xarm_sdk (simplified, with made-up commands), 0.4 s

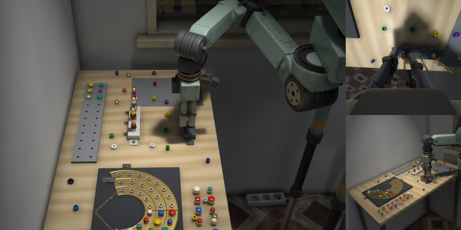R 562 -33 879, 0 0 -100, 6 -100 0, 27. Camera 652 953 1731, -4 -76 -65, -100 3 2
arm.set_servo_cartesian([561.9, -32.5, 879.5, 179.8, -0.2, 3.4])
arm.set_gripper_position(194)

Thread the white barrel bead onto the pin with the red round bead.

arm.set_servo_cartesian([570.9, 23.0, 895.3, 179.9, -0.1, 20.8])
